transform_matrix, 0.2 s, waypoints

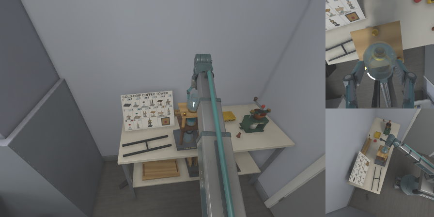R 720 -110 423, 10 -2 -99, -17 -98 0, 65. Camera 40 160 921, 76 -9 -64, -11 -99 0
matrix: 0.980 -0.173 0.102 0.720 -0.172 -0.985 -0.017 -0.110 0.104 -0.001 -0.995 0.423; gripper: 0.065

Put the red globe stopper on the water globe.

matrix: 0.982 -0.163 0.099 0.720 -0.162 -0.987 -0.016 -0.110 0.101 0.000 -0.995 0.439
